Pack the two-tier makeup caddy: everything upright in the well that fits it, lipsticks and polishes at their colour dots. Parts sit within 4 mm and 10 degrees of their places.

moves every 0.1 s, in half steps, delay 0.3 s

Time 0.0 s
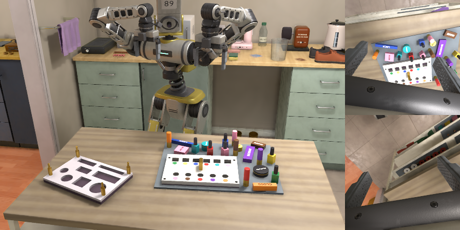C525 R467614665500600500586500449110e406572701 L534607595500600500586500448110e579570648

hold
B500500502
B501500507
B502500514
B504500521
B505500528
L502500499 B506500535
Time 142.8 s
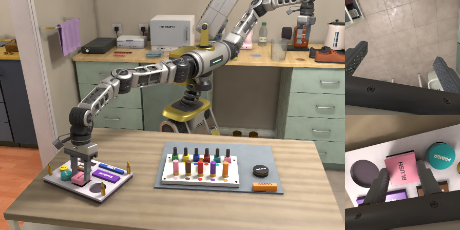C525 R415676505491598484414500550047e445614581 L664607699500600500562500579110e616570750

R500508500
R500508500
R500508500
hold
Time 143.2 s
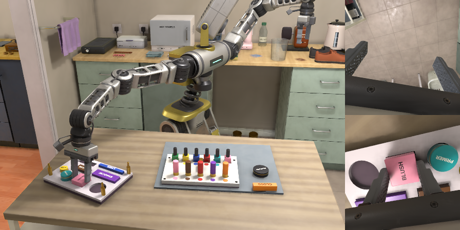C525 R415677505491598484413500550047e446615581 L664607699500600500562500579110e616570750

hold
R500500500500500500510
R500500500500500500508
hold
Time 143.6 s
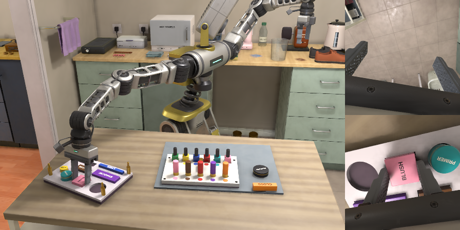C525 R415679505491598484413500550047e446615580 L664607699500600500562500579110e616570750

hold
hold
R500486500
R503468501502502499500
R522448500504506498500
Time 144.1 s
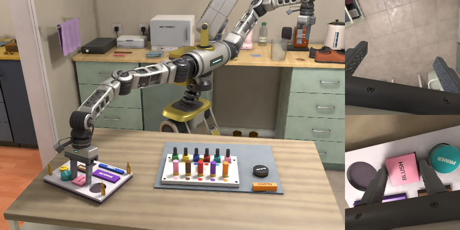C525 R415679505491598484413500550055e446615580 L664607699500600500562500579110e616570750

R547436497504510498480
R575446495505514497500
R595466495508518494500
R606484494508520494500
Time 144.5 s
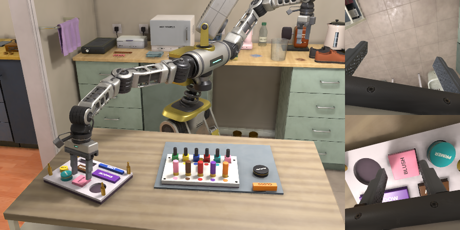C525 R417672505492599486414500551055e446613581 L664607699500600500562500579110e616570750

R609494492508520494500e515508480
R612498493507522492500e517516476
R612498493507522492500
R610498494507520492500
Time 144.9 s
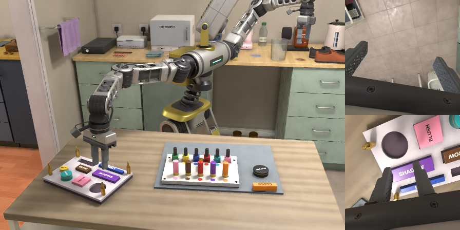C525 R437664504493599491422500562035e446609581 L664607699500600500562500579110e616570750

R610500494509520491500
R609498492507522492500
R609498492506522490500
R609498492506522490500
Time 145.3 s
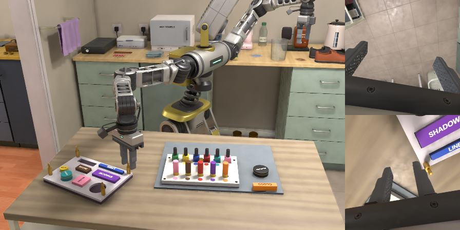C525 R461663503498600498432500574035e451612575 L664607699500600500562500579110e616571750

R611498491506522490500
R611496491505522491500
R609496492505520491500
R609496492504520489500
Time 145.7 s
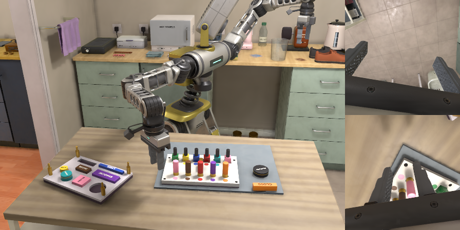C525 R485662501504600503446500584035e460618567 L664607699500600500562500579110e616571750

R611498491504522489500
R611498491504522489500
R610498489502520490500
R610496489502520490500
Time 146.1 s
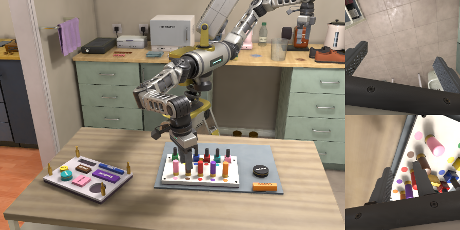C525 R510662499512599506460500592035e473623560 L664607699500600500562500579110e616571750

R611496491502522490500
R611496491502522490500
R610498489501520488500
R608510489499520489500
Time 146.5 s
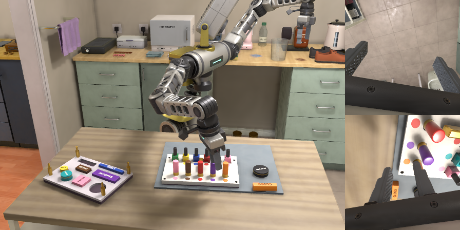C525 R535661497520598505475500597035e489626555 L664607699500600500562500579110e616571750

R603524488499522489500
R582542492500520491500
R555558494500516491500
R527556496499512494500
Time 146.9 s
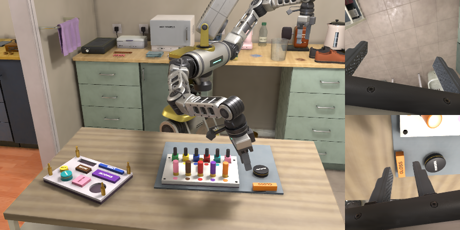C525 R559661495529596503491500600035e506626553 L664607699500600500562500579110e616571750

R510540497498506496500
R502520499499502498500
R500506500
hold
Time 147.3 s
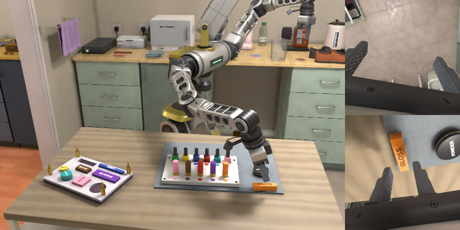C525 R572672494534594499504500600035e514630555 L664607699500600500562500579110e616571750

hold
R500514500
R500528500
R500528500
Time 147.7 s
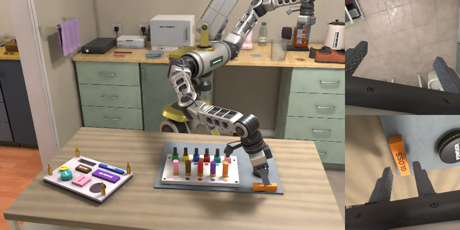C525 R573675494535594498505500600035e514631555 L664607699500600500562500579110e616571750

R500516500
hold
hold
R500500500500500500482
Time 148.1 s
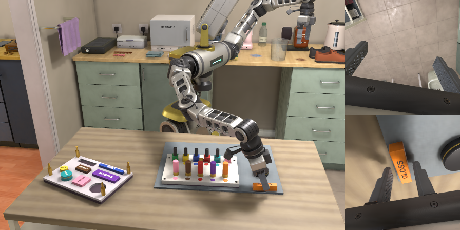C525 R573680494535594498505500600035e514633555 L664607699500600500562500579110e616571750

hold
hold
hold
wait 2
R500496500
